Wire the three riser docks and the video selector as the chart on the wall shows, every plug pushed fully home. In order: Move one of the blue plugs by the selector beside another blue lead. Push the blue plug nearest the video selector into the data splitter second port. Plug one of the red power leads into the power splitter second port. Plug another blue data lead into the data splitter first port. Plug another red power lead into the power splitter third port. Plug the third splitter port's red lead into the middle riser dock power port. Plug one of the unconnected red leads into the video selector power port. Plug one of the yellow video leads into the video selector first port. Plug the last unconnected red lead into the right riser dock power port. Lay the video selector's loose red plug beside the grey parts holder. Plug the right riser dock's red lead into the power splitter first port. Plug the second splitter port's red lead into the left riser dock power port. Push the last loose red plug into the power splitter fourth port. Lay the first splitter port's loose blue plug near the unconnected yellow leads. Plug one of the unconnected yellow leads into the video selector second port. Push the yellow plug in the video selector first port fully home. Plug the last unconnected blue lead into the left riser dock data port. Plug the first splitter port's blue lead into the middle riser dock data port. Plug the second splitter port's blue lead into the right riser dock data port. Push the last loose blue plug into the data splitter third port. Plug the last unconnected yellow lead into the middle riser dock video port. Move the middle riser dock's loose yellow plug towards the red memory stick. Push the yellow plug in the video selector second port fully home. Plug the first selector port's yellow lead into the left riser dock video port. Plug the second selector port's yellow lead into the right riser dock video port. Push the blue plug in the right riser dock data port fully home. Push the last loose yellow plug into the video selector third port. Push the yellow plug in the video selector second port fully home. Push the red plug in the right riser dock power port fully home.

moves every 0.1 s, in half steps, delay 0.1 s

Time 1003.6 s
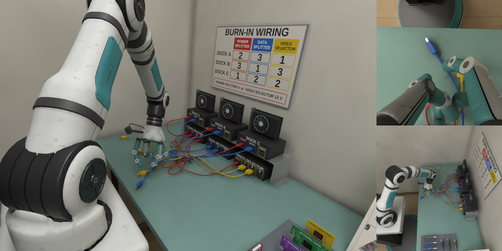C522 R467612427488591459527542586039t500528599i520494647m516522608r484522608l481494647e461486379

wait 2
R494512478
R489524459500502500500
R486530451
R489528457
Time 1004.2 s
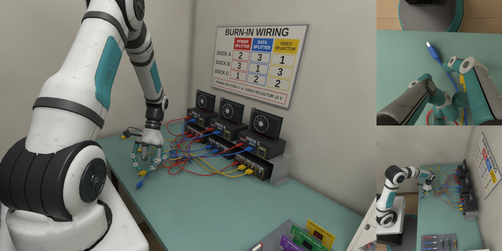C522 R465616421487590459528543586039t500528600i520494647m516522608r484522608l481494647e461485377

R494524472
R499520488
R506512496
R510502495
